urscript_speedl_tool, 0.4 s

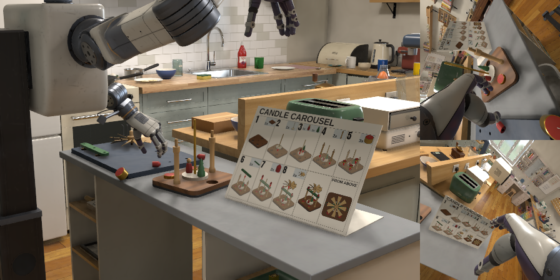R 137 58 1396, 0 100 0, 80 0 60, 96, tips 15 -12 123, 21 106 124, 4 106 125, -13 107 122, -28 104 102. L -192 467 1825, 20 92 33, -86 0 52, 52, tips 15 -14 124, 23 -80 125, 6 -80 125, -10 -40 66, -21 -39 59. Base. Camera 563, 0 23 97, 100 0 0

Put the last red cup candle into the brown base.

speedl(in_tool([0.000, 0.000, 0.000, 0.00, 0.00, 0.00]), a=5) # right
rq_move(0) # right
set_thumb([0.000, 0.000, 0.000]) # right
set_index([0.000, 0.000, 0.000]) # right
set_middle([0.000, 0.000, 0.000]) # right
set_ring([0.000, 0.000, 0.000]) # right
set_little([0.000, 0.000, 0.000]) # right
speedl(in_tool([0.121, 0.130, -0.026, 0.23, -0.50, 0.40]), a=5) # left
rq_move(117) # left
set_thumb([0.000, 0.000, 0.000]) # left
set_index([0.000, 0.000, 0.000]) # left
set_middle([0.000, 0.000, 0.000]) # left
set_ring([0.000, 0.000, 0.000]) # left
set_little([0.000, 0.000, 0.000]) # left
set_base([0.000, 0.000, 0.000])
